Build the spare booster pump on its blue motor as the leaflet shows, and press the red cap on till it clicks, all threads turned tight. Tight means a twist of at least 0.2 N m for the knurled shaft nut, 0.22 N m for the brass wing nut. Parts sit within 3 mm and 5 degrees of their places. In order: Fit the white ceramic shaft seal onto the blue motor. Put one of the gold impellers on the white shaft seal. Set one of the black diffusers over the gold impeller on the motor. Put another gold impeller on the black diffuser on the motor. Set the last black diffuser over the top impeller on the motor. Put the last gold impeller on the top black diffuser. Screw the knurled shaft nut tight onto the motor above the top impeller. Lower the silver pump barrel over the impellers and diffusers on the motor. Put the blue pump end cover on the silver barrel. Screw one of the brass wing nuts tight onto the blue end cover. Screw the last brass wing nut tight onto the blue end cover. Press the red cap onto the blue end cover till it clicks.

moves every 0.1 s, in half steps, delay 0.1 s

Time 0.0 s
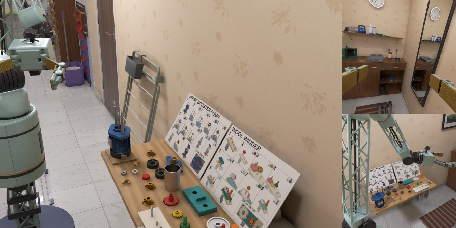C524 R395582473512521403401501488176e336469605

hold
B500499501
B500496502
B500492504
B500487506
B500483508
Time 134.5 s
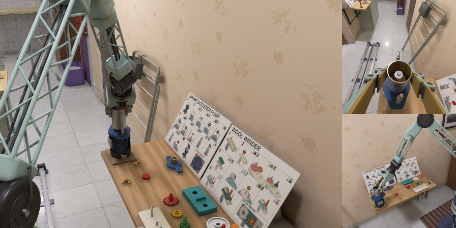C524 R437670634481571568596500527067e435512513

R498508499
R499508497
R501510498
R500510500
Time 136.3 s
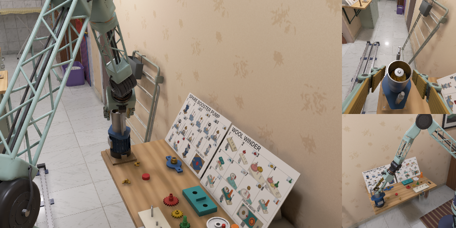C524 R436673633481571568596500527086e436514514

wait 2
R505492480
R513484460
R527476433
R539478419
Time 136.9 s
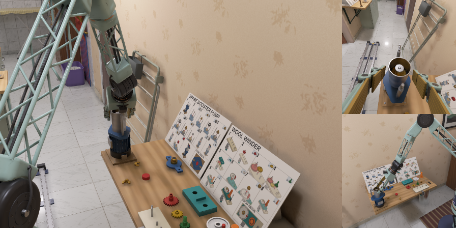C524 R440670623482571568596499526086e437509509

R555486413
R566498417499498502469
R579518431
R587530444
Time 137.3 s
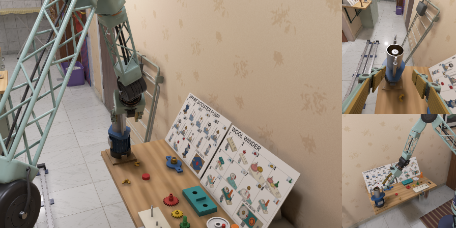C524 R453669608482570569596499526072e448505501

R591544463
R593554476
R592560489500500500500
R592562493
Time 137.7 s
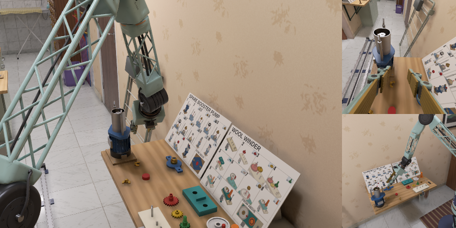C524 R472680603480570569596500528055e464513502

R590562497
R589562498
R589564500503502499500
R586568501
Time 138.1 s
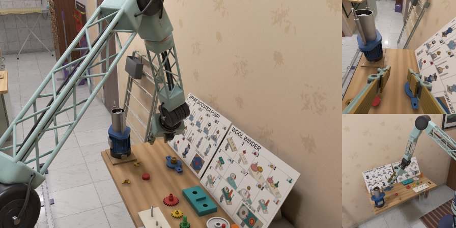C524 R494696602479570569596501528055e481527505

R576566503
R562560505
R542550509
R522538510
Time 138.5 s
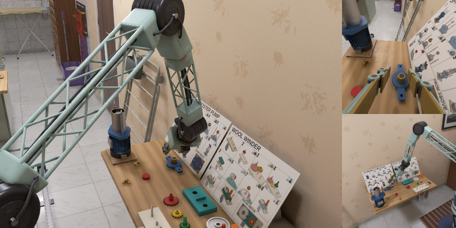C524 R505707603479569569596501528055e493540508

R507520508
hold
hold
hold
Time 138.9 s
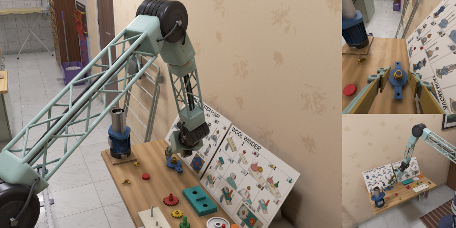C524 R506709604480569569596500527055e493543509

R497516510
R496530518
R493544523
R494542522
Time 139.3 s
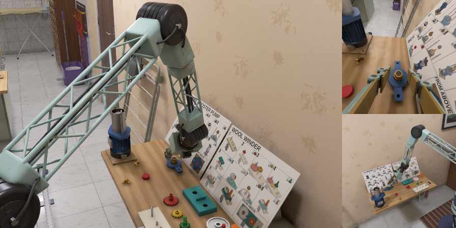C524 R505716608480570569596500528055e493548512

R496532518
R497518510
hold
R500502500
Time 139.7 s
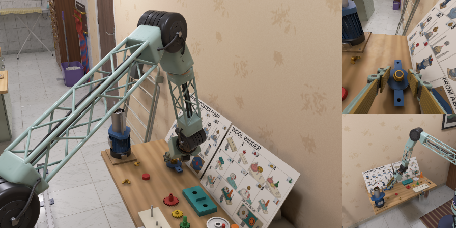C524 R505720610480569569596500527055e494552515

R500500500
hold
hold
R500500500500500500469
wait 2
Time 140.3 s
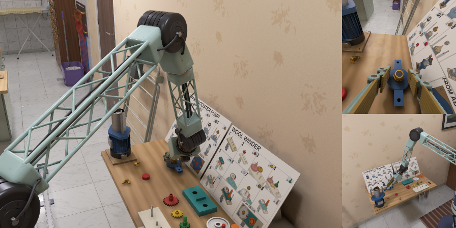C524 R505720610481569569596500527055e493552515

hold
hold
hold
hold
